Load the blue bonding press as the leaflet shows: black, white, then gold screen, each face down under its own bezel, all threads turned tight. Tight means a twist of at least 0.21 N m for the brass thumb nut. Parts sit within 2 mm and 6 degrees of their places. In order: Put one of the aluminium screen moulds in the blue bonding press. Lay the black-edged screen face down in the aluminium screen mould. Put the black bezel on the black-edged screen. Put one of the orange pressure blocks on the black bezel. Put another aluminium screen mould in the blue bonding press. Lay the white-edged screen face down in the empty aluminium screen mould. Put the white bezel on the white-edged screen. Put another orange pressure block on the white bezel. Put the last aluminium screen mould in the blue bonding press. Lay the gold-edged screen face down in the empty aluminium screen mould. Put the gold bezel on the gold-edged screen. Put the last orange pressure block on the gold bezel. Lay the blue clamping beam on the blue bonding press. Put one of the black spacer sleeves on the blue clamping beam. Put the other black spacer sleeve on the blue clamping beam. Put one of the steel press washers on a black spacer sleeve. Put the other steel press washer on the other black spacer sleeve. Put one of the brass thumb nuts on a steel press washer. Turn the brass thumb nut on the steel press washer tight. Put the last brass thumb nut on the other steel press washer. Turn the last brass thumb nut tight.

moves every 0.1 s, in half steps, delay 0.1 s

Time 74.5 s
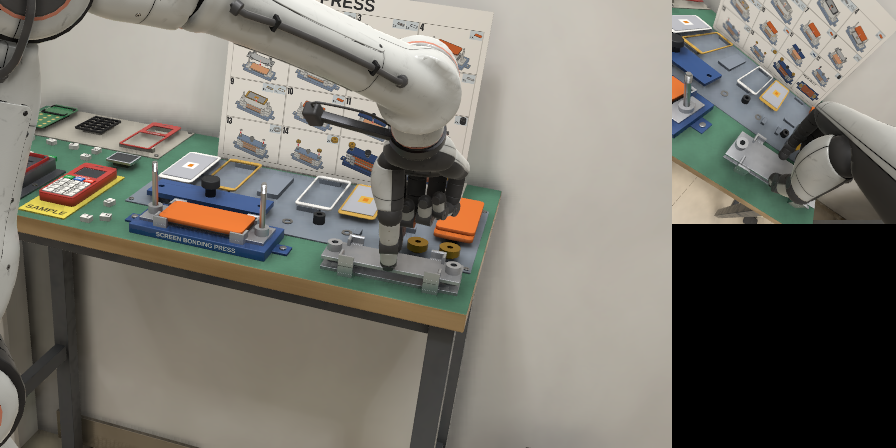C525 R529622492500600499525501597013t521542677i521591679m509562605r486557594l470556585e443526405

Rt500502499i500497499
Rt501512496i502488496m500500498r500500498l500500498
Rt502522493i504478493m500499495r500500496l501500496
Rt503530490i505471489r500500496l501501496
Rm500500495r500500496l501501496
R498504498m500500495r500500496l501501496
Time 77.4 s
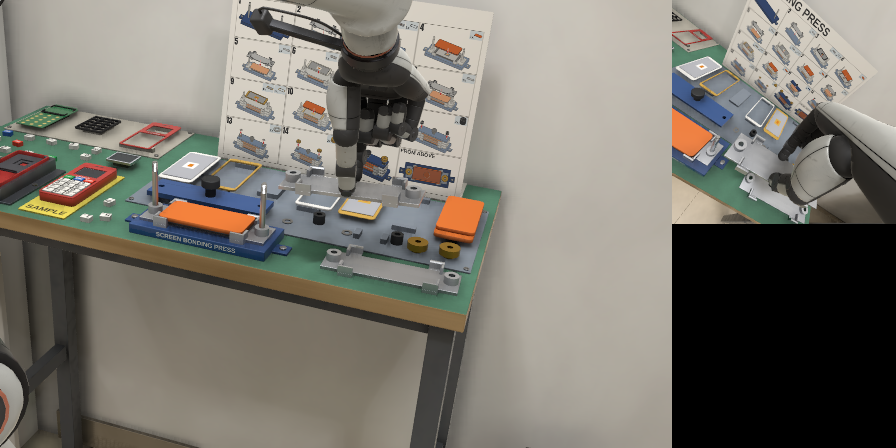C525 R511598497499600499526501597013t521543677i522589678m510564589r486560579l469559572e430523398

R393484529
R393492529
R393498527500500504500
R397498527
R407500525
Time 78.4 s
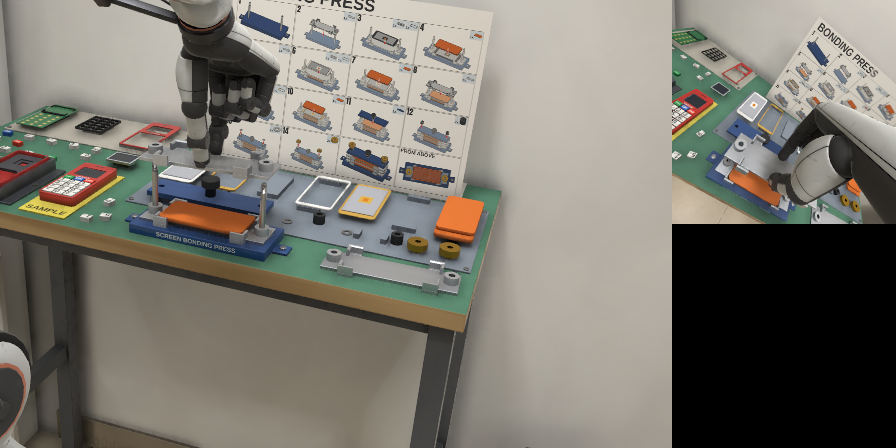C525 R466599510497600499528501596013t521543677i522589678m510564589r486560579l469559572e420524383

R502500498500500500500
hold
hold
hold
R502502500502500504500
R504504500502500506500
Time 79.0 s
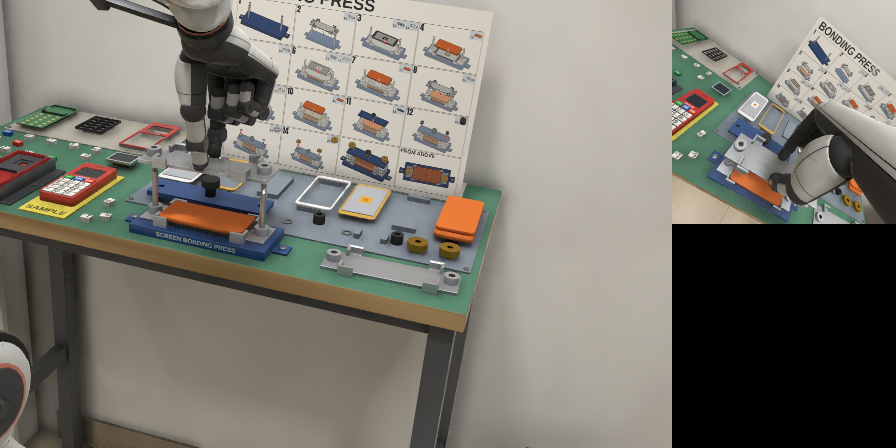C525 R466600510497600499528501596013t521543677i522589678m510564589r486560579l469559572e420524383

R504504498
R500502498500500502500
R500502500
R500502500
R500504498
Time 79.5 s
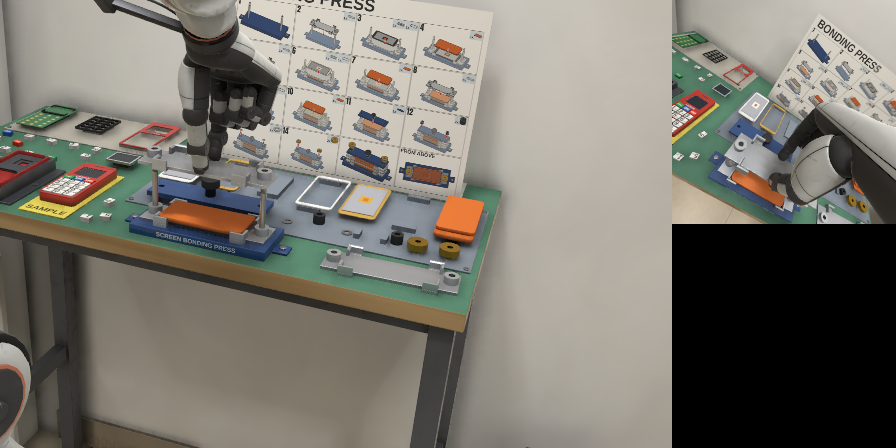C525 R466601510494600500528501596013t521543677i522589678m510564589r486560579l469559572e420524384

R500504498
R502506498
R502506500
hold
hold
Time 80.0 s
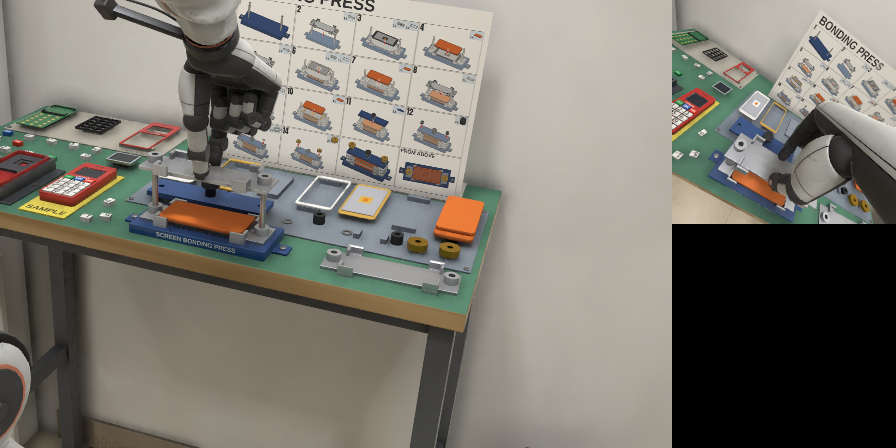C525 R466603510494600500528501596013t521543677i522589678m510564589r486560579l469559572e420524384

hold
R500504498
R500508498
R500508498
R500506498
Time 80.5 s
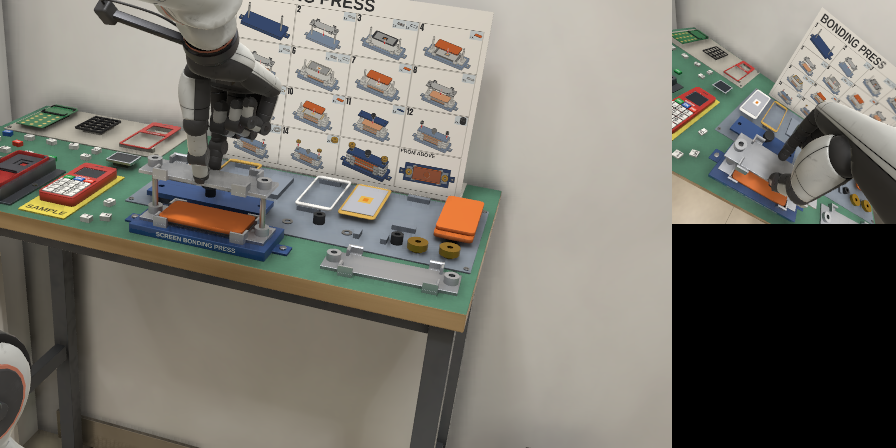C525 R466605510494600500528501596013t521543677i522589678m510564589r486560579l469559572e420524385

R500508498
R500506500
hold
hold
R502498498
hold
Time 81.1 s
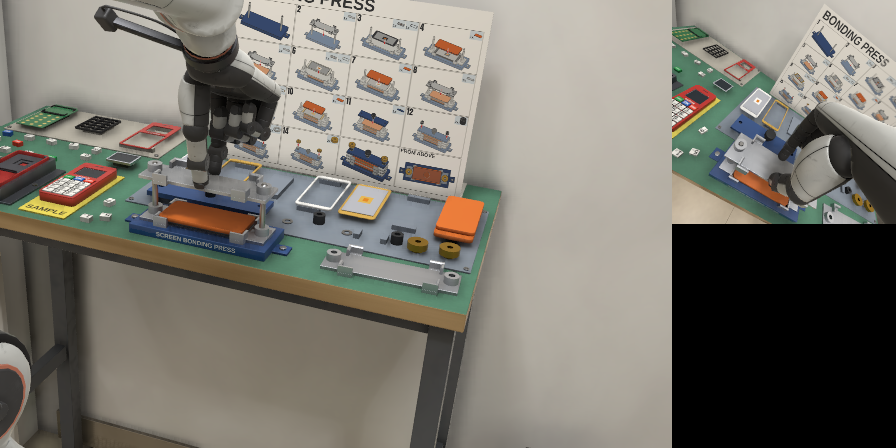C525 R466606510494600500528501596013t521543677i522589678m510564589r486560579l469559572e420524385

hold
R500504500
R500510500
R500518498
R500522498
